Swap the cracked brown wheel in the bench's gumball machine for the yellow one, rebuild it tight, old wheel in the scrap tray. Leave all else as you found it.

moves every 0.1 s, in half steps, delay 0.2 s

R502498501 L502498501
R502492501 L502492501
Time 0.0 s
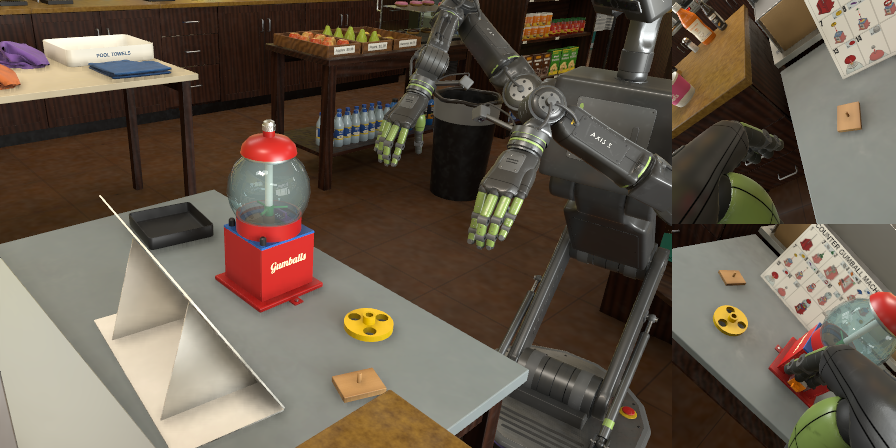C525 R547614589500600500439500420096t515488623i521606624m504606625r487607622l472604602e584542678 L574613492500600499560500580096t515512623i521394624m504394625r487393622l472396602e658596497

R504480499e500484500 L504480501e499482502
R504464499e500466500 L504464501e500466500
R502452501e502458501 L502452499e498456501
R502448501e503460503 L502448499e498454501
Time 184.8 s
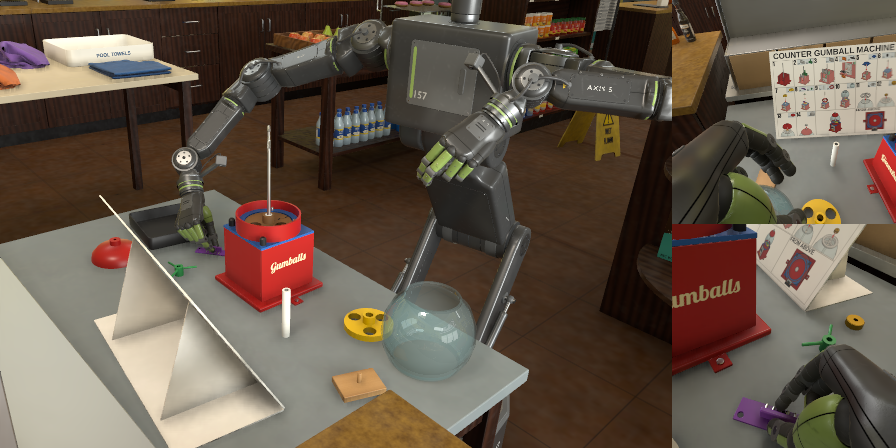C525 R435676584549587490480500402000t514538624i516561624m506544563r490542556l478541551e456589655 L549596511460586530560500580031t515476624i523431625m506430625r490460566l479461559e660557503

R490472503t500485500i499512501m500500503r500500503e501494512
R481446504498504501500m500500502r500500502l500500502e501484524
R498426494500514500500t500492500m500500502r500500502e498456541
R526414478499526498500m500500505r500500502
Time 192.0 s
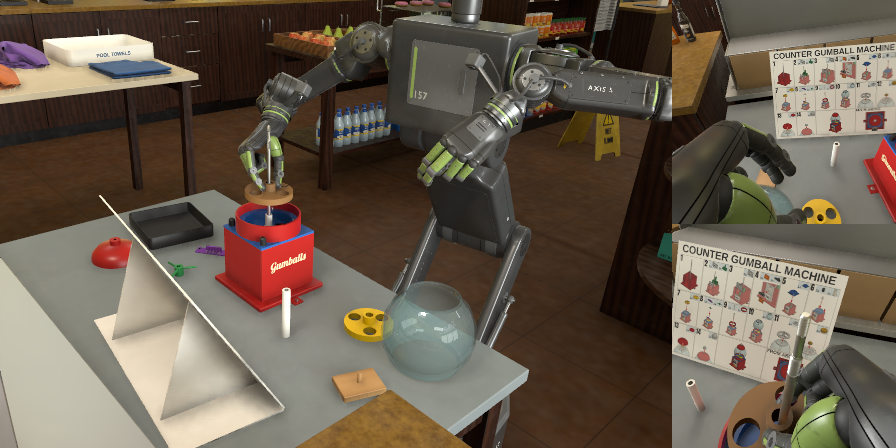C525 R471618551528586458416500445011t515528624i515562626m507545562r490543556l478542551e465606655 L549596511460586530560500580031t515476624i523431625m506430625r490460566l479461559e660557503

R501412502e465456464
R500412500e467452462
R498412501e472458456
R500414503
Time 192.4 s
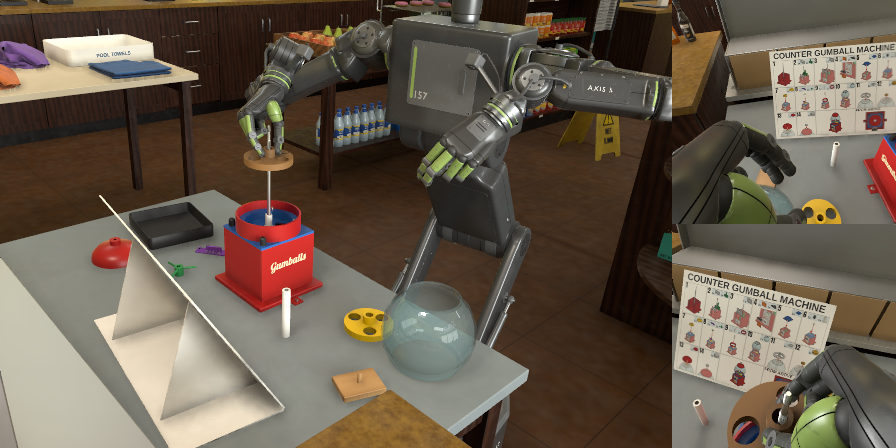C525 R471599551527587458416500446011t516528624i515562626m507545562r490543556l478542551e459599647 L549596511460586530560500580031t515476624i523431625m506430625r490460566l479461559e660557503

R490422513
R473432528
R450460547
R429494568
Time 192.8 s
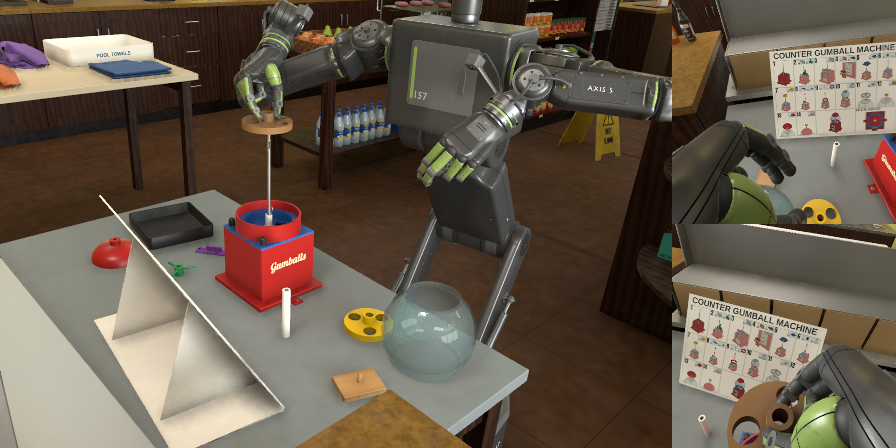C525 R470581552527587458416500445010t516528624i515562626m507545562r490543556l478542551e453590638 L549596511460586530560500580031t515476624i523431625m506430625r490460566l479461559e660557503

R427524572e527504612
R437546562e538522597
R446560551e544540572
R447572550e552560553
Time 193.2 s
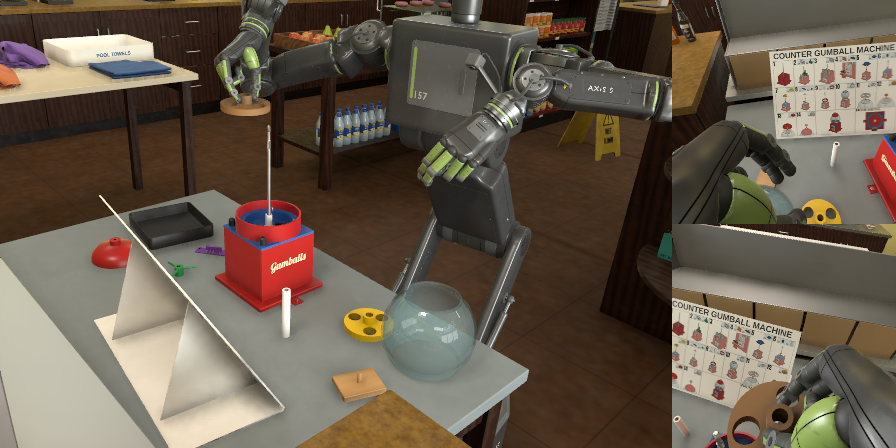C525 R458577563527587458416500445010t516528624i515562626m507545562r490543556l478542551e455587656 L549596511460586530560500580031t515476624i523431625m506430625r490460566l479461559e660557503

R442580553e560572540
R440584557
R439584558501500502500
R439584558
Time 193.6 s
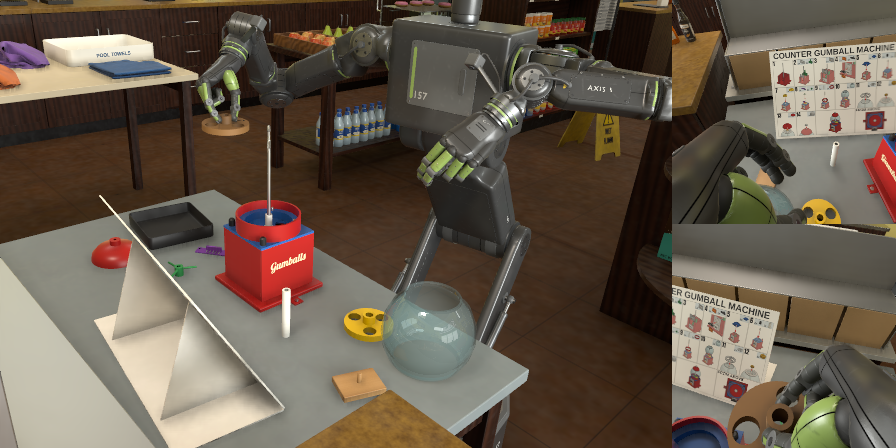C525 R445592575528586458416500445010t516528624i515562626m507545562r490543556l478542551e467599668 L549596511460586530560500580031t515476624i523431625m506430625r490460566l479461559e660557503

R439586558
R438586557
R438584557
R439584558
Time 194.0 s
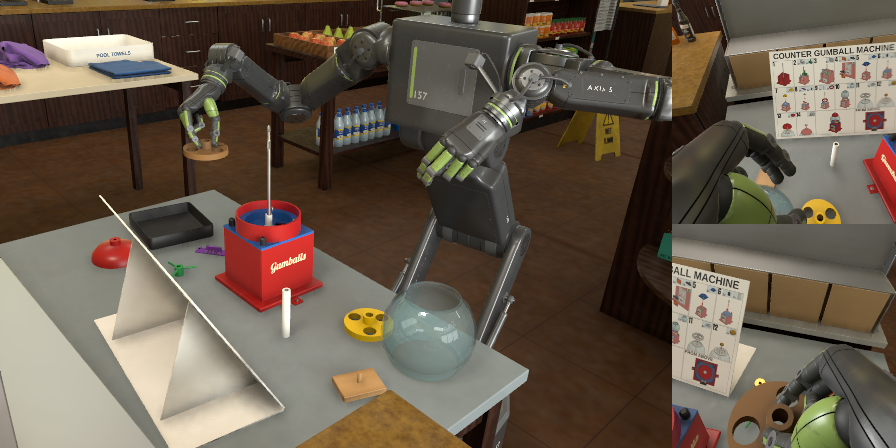C525 R430614589528586458416500445010t516528624i515562626m507545562r490543556l478542551e479610673 L549596511460586530560500580031t515476624i523431625m506430625r490460566l479461559e660557503

R439584558
R439584558501502502500
R439582558
R444580552
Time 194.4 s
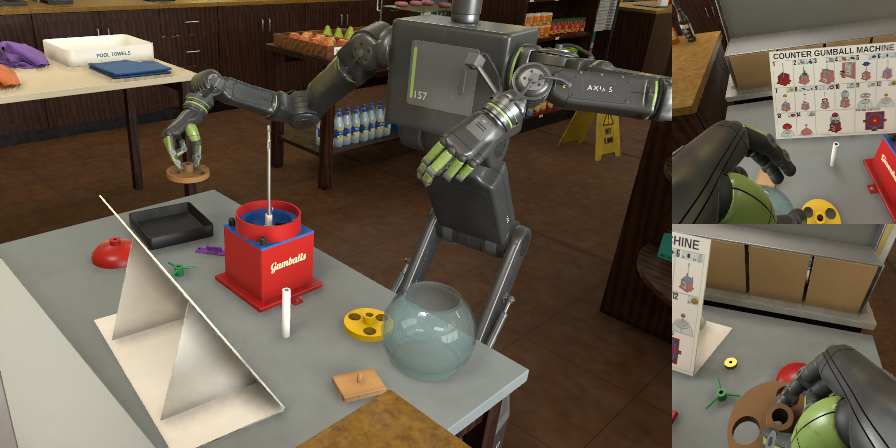C525 R418631600528586458416500445010t516528624i515562626m507545562r490543556l478542551e483614674 L549596511460586530560500580031t515476624i523431625m506430625r490460566l479461559e660557503

R455576544
R473570528
R491558512
R501530502502502503500
